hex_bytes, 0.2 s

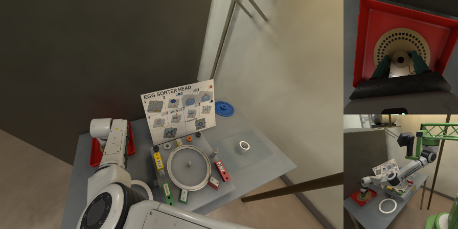R -336 596 325, -23 94 25, 72 0 69, 59. Base. Camera 1444, 0 75 66, 100 0 0

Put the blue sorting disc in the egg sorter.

83F7FD75E8008008005F1800800800
